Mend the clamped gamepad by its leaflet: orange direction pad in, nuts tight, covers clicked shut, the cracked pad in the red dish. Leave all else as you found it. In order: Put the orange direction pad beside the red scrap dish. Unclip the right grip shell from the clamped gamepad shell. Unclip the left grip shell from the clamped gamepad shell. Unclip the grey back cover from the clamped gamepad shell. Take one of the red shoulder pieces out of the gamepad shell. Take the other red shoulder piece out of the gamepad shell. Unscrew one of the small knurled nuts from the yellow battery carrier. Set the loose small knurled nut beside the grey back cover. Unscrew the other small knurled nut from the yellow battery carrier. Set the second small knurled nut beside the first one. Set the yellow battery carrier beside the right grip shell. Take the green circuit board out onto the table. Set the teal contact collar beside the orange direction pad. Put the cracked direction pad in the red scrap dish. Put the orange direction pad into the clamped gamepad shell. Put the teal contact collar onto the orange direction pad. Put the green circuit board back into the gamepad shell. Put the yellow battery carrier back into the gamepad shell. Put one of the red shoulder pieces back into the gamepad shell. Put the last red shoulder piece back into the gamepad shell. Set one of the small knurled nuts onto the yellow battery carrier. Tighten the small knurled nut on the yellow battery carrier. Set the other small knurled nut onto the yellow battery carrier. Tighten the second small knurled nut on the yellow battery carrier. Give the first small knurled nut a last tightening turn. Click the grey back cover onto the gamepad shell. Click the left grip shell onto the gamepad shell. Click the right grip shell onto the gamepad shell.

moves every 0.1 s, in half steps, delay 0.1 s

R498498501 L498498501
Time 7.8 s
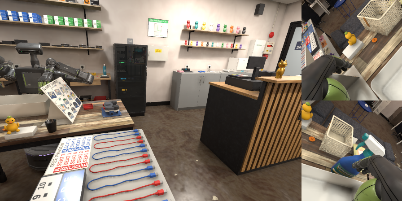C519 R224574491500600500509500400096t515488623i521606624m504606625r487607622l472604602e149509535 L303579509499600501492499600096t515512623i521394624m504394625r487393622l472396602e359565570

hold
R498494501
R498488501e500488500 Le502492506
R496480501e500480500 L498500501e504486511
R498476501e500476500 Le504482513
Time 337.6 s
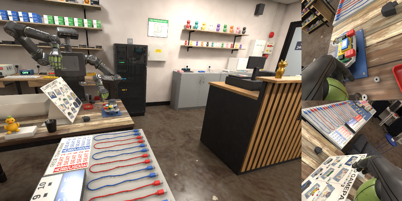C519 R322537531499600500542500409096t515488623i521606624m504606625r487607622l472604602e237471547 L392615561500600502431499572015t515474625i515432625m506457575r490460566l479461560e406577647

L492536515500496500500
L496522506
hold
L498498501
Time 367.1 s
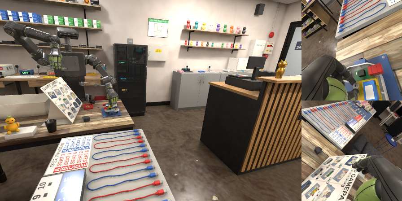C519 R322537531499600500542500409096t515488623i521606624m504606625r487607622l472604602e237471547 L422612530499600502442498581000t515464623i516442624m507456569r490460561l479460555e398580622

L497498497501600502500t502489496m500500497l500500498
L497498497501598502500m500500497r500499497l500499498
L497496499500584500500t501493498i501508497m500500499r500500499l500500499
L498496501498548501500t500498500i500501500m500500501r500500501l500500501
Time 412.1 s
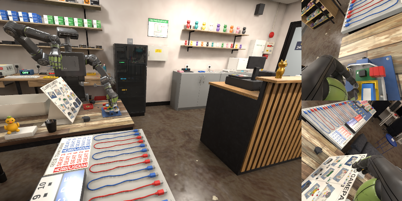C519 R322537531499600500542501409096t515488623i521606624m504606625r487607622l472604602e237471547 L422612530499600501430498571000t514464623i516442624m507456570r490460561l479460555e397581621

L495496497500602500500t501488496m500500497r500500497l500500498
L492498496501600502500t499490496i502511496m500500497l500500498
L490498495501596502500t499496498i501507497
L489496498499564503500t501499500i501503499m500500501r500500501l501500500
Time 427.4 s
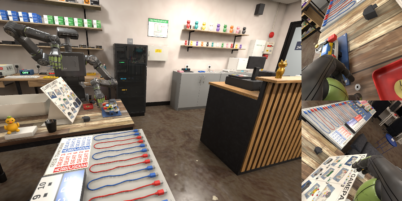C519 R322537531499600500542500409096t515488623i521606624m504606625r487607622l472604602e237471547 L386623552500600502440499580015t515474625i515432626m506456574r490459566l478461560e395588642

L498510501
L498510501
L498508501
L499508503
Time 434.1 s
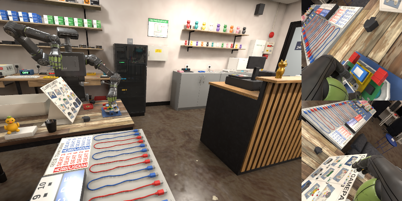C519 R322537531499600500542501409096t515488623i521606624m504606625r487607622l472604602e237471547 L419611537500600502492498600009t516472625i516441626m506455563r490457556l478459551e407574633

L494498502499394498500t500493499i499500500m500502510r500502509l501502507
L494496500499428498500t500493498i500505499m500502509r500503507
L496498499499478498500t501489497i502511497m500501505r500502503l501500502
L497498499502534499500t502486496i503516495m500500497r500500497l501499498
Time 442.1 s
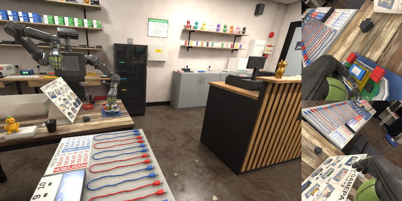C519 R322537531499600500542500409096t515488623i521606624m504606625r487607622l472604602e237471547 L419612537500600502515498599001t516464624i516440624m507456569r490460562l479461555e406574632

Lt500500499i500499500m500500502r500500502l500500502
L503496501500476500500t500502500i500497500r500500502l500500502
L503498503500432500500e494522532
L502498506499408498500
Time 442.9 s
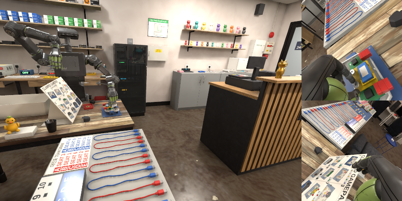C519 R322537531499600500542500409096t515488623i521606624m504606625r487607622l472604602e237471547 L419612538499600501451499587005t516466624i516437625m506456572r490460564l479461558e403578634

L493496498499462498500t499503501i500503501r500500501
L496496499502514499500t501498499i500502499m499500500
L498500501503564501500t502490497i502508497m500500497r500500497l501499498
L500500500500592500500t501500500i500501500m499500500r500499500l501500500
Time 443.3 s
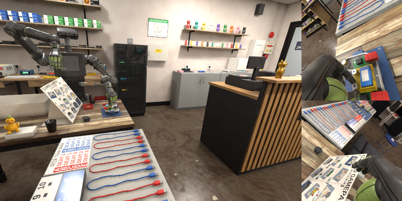C519 R322537531499600500542501409096t515488623i521606624m504606625r487607622l472604602e237471547 L418612537499600502440498580004t515466624i515439625m506456574r490460566l478461559e400582630

L498498501498598501500m500500501r500500501l500500501
L497498499501598502500t500502501
L497500499501598502500
L497498499500584500500t500505500i500496500
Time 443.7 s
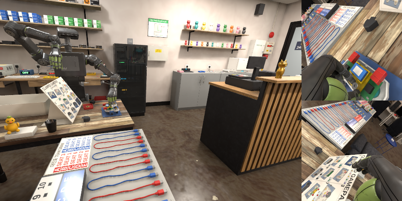C519 R322537531499600500542500409096t515488623i521606624m504606625r487607622l472604602e237471547 L419611537500600502508498600005t515467624i515439626m506456574r490460566l479461560e407574633

L497498499500546500500i499495500
L498498501500502500500i499495500
L501498504500452500500i499494500
L502498506500418500500e484532535
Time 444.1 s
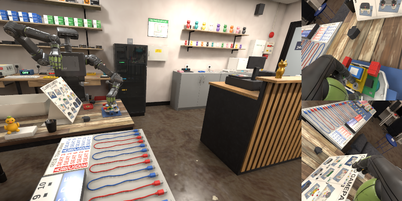C519 R322537531499600500542501409096t515488623i521606624m504606625r487607622l472604602e237471547 L419611537500600501529499596010t515471624i515437625m506456574r490460566l478461560e408571629

L502498506499404498500
L497498503499402498500t500497500i500502500
L494498502499400498500t500495499i501503499m500500499r500500499l501500499
L491498499499404498500t500491498i501508498m500500497r500500497l501500497
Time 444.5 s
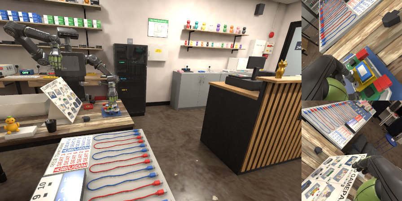C519 R322537531499600500542500409096t515488623i521606624m504606625r487607622l472604602e237471547 L419612538499600502460498592010t515470624i515435625m506456574r490460566l478461560e404577634

L493496498499440498500t501487496i502512496
L496494499499486498500t501488497i502512497m500500497r500500497l501500497
L497496499500540500500t502489497m500500497r500500497l500500497
L497496499500580500500m500500497r500500497
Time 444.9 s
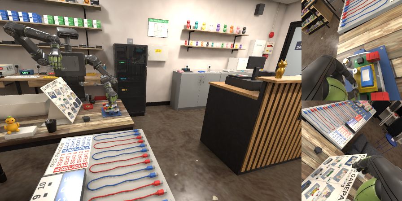C519 R322537531499600500542501409096t515488623i521606624m504606625r487607622l472604602e237471547 L418612538499600502435498576002t514464623i516440624m506456571r490460563l479461556e399582629

L497496499500596500500t502489497i501510497m500500497r500500497l500500498
L497498499501598502500t502489496i501511496m500500497r500500497l500499498
L496498499501598502500t502488496i501512496m500500497l500499498
L496496499500596500500t502489497i502511497r500500498
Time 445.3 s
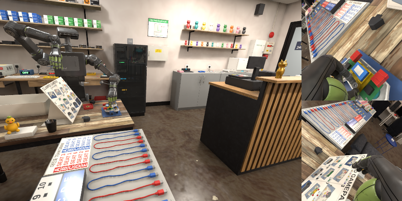C519 R322537531499600500542500409096t515488623i521606624m504606625r487607622l472604602e237471547 L419612537500600502499498600000t515464623i516441624m506456567r490460559l479460553e406575633

L496496499498566501500t501495499i501505499m500500499r500499500
L497496499t500501500i500499500m500500502r500500501l500501501
L501498502500476500500t500501500i500497500
L501498504500432500500i500498500e491524530
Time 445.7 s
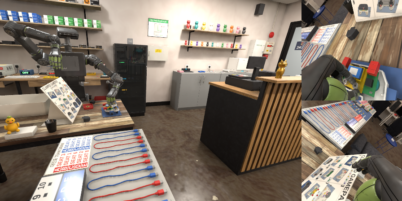C519 R322537531499600500542501409096t515488623i521606624m504606625r487607622l472604602e237471547 L419611537500600501534499594003t515466624i516440624m506456567r491460559l478460553e408571628

L502498506500408500500e481538530
L499498504499402498500
L497496503499400498500t500498500m500501506r499499506l501500506
L492496501499398498500t501493498i500505498m500501504r499499504l501500504
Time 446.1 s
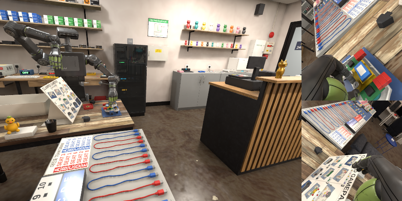C519 R322537531499600500542500409096t515488623i521606624m504606625r487607622l472604602e237471547 L419612538499600502468498595004t515466624i516438624m506456568r491460560l478461554e404577634

L491496499499420498500t501490497i501508498m500500499r500498500l500499500
Lt502488496i501510497m500500497r500500497l500500497
L495496497500516500500t503488496i501510497m500500497r500500497l501500498
L495496497500564500500t504488496m500500497r500500497l501499498
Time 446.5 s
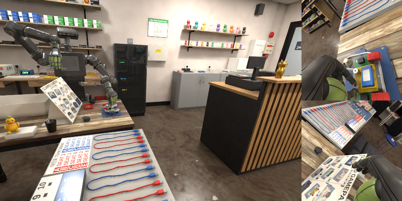C519 R322537531499600500542501409096t515488623i521606624m504606625r487607622l472604602e237471547 L419612538500600501432499573000t513463623i516441624m507457569r490459561l479460555e398582629

L495498497501592502500t504487496m500500497l501499498
L495498497501598502500t504493498i501506498m500500497r500499497
L495496497500598500500t503496499i501503499m500500497l500500498
L495498497500596500500t503495499i501505499r500499498
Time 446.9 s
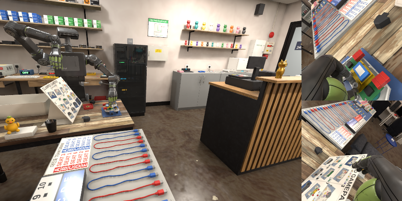C519 R322537531499600500542500409096t515488623i521606624m504606625r487607622l472604602e237471547 L419612537500600502490498599000t514463623i516440624m507457566r490459558l479460553e405576634

L495496497501584502500t502496499i501504499
L496496499499548503500t500498500i500501500m500500501r500500501l500500501
Lt500500499i500498500m500500502
L496498501500500500500t500501499i500497500
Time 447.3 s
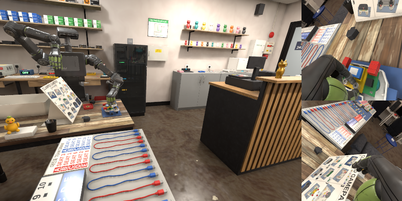C519 R322537531499600500542501409096t515488623i521606624m504606625r487607622l472604602e237471547 L419611536500600500537500593002t514465624i516440624m507457564r490458558l479460552e407571628

hold
hold
hold
L501498502500460500500i499498500
L501498504499420498500e489530537
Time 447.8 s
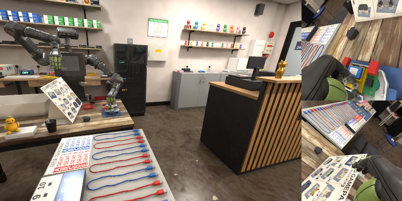C519 R322537531499600500542500409096t515488623i521606624m504606625r487607622l472604602e237471547 L419612537500600501536500593003t513466623i516439624m507456566r490459558l479460553e407571628

L501496508499404498500i499500500e478540529
L498496507500402500500t501503502i499498502m499500508r500501507l500501506e471540508
L497496503499398498500i500500502r500501508l500501507
L492498501499400498500t501500500i500499500r500501506l500501505
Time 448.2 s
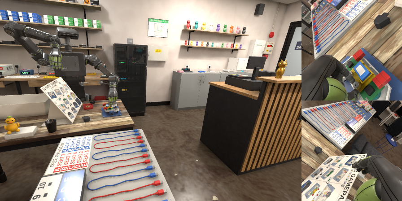C519 R322537532499600500542500409096t515488623i521606624m504606625r487607622l472604602e237471547 L419612538499600501473498596005t514466623i515437625m507457567r490459560l479460554e404578634

L493498498499432498500t501491498i501508498m500499501r500500501l501500500
L496496499502476499500t502485496i502513496m500500497r500500497l501500497
L498496501502530499500t502484495i502514495
L500498500502574499500i502512496m500500497r500500497l501500497
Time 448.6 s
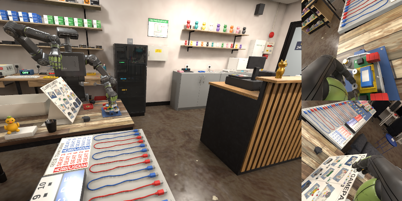C519 R322537531499600500542501409096t515488623i521606624m504606625r487607622l472604602e237471547 L418612538499600501431498572002t514465624i516440624m506456572r490460565l479461558e398583629

L500498500500594500500m500500497r500500497
L500498500500598500500m500500497l500500498
L499498498500600500500m500500497r500500497l500500498
L499498498501600502500
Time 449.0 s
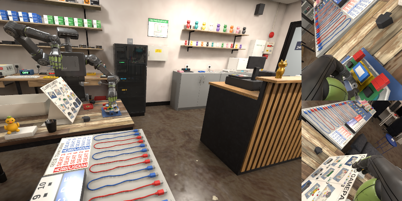C519 R322537532499600500542500409096t515488623i521606624m504606625r487607622l472604602e237471547 L419612537500600502486498599001t515464624i516440624m506456568r491460561l479461555e405577633

L499496498499574503500t501494498i501506498r500500499
Lt499500500i500499500m500500501r500500501l500500501
L501498502500482500500t499502500i500497500m500500502
L503498503500436500500t499502500
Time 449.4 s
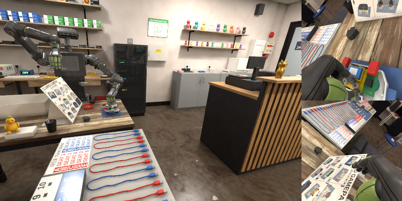C519 R322537531499600500542501409096t515488623i521606624m504606625r487607622l472604602e237471547 L419612537500600501536499593002t516465624i516440624m506456567r491460559l479461554e407572628

L502498506499410498500r500500501e479540530
L498498507499400498500t500503500r500500501l501500501e462552513
L495496504500396500500t500499500i499499500m500500505r499500505l500500505
L492496501500396500500t501494498i500504499m500500504r499499504l500500504
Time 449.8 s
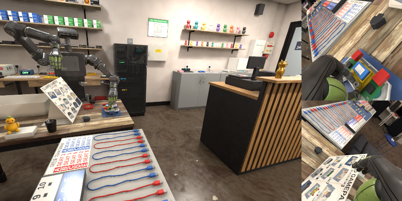C519 R322537532499600500542500409096t515488623i521606624m504606625r487607622l472604602e237471547 L419612538500600501479499598006t515467624i516438624m506456569r491460561l479461555e403579633

L491498499499420498500t501488497i501508498m500500499r499499499l500499500
L493498498499460498500t500502501i500501501m500500502r500500502l500500501
L496496499502514499500t501501501i499497501
L497498499502564499500t502495499i500502499m500500502r500500501l500501501
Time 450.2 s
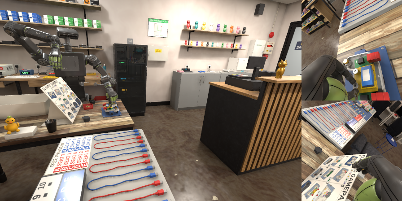C519 R322537531499600500542501409096t515488623i521606624m504606625r487607622l472604602e237471547 L419612538499600501430499572002t514465623i516440624m506456571r490460563l479460557e396584628

L500500500502592499500t502486496i502512496m500500497r500500497l501500497
L500500500501602502500l501499497
L499498498501602502500t501486495i502512496m500500497r500500497
L499496498500602500500m500500497r500500497l501499498
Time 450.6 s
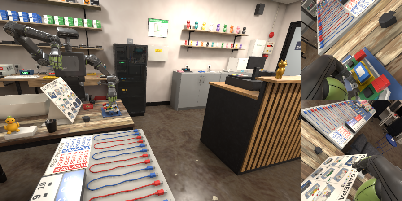C519 R322537531499600500542500409096t515488623i521606624m504606625r487607622l472604602e237471547 L419612537500600502482498598001t516464624i516440624m506456571r490460563l479461556e403578633

L499496498498582501500t500493498i500507498m500500499r500500499l500500499
L499496498498542501500t500499500i500501500m500500501r500500501l500501501
L500496500500492500500t499502500i500498500
L503498503500442500500t499502500i500497500l500500501e493520528
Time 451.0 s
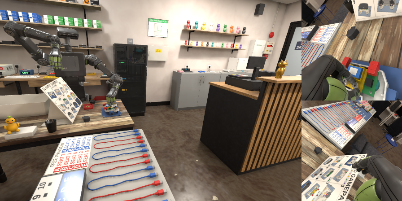C519 R322537531499600500542500409096t515488623i521606624m504606625r487607622l472604602e237471547 L419611537500600501536499593002t516465624i516440624m507457569r490460561l479460555e406572628

L504498505500410500500i500498500
L498498507498400501500t500502500
L495498504498400501500t499500500i499498501m500500504r500500504l500501503
L490498501500400500500t500495499i500503500m500500503r500500502
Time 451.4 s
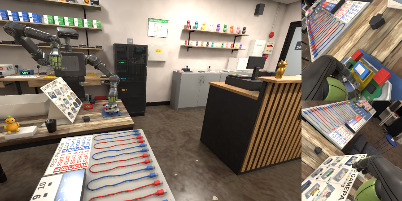C519 R322537531499600500542500409096t515488623i521606624m504606625r487607622l472604602e237471547 L420612538500600501481499598005t516467624i516438625m506456570r490460562l478460556e404577634

L489496499500414500500t499499501i499502501m500500503r500500503
L491496499499452498500t500498500i500502500
L496498499502502499500t501493498i501506498m500500499r500499499l501499499
L497500499502554499500t501491497i501508497m500500497r500500497l501499497
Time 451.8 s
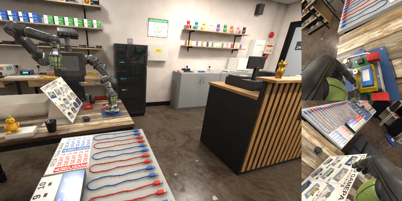C519 R322537531499600500542501409096t515488623i521606624m504606625r487607622l472604602e237471547 L418612538499600501431499572004t514466624i515439626m507457574r490460566l478461559e398583629

L500500500500588500500t501498499i500501499
L500498500501602502500t501497499i500502499m500500497r500500497
L497498499501602502500t501494498i501505498m500500497r500500497l500500498
L497498499500600500500t500492498i501508498m500500497l500500498e516472471
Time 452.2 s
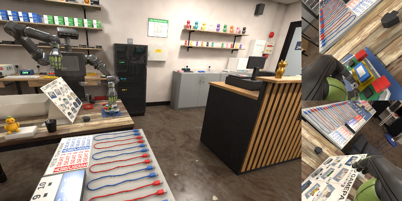C519 R322537532499600500542500409096t515488623i521606624m504606625r487607622l472604602e237471547 L419612537500600502479498598002t515465624i516439625m507456571r490460563l479460556e404577633

L497496499500588500500t500495499i501505499m500500499
L499496498498550501500t500499500i500501500m500500501r500500501l500500501
L500496500498502501500t500502500i500498500m500500502
L503498503500452500500t500502500i500497500
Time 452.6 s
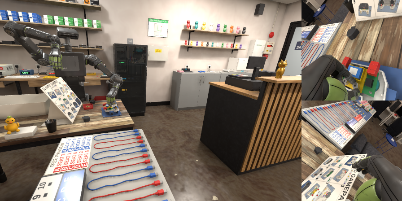C519 R322537531499600500542501409096t515488623i521606624m504606625r487607622l472604602e237471547 L419612537500600501536499593002t516465624i516440625m507456569r490460561l479460555e406572627

L504498505500418500500r500500501
L499498504499404498500t500502500
L495498504499402498500t499502500i499498501m499500504r500500504l500501504
L492496503500400500500t500497499i500502500m499500503r500500503l500501503
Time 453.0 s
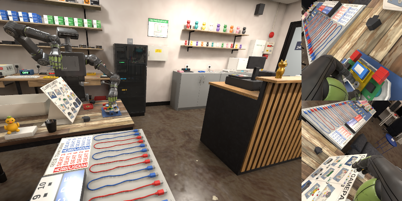C519 R322537531499600500542500409096t515488623i521606624m504606625r487607622l472604602e237471547 L420612538500600502486498599006t516467624i516437625m507456570r490460562l478460556e405576634

L490496501500404500500t501490498i501507498m500500499r500499500l501500500
L491496499499440498500t501486496i502512496r500500497l501499497
L495496497499486498500t501487496i501511496m500500497
L497498497500540500500t503487496i501510497m500500497r500500497l501500498
